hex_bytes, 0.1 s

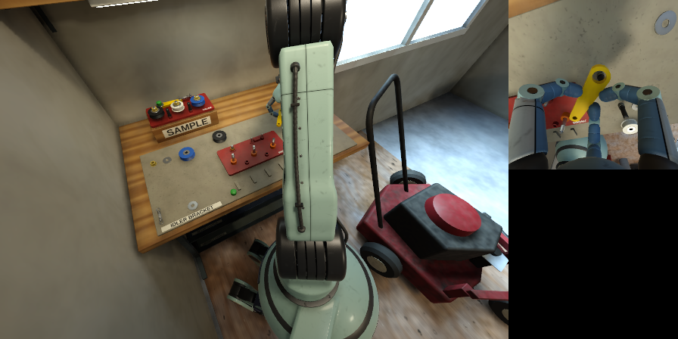R 116 502 642, 1 100 1, 96 -1 -28, 23, tips 0 -25 132, 13 10 130, -14 10 130. Base. Camera 574, 0 80 60, 100 0 0

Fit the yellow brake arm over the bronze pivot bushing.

7A67888027FD80760FF04800800800800800800800800800800800800
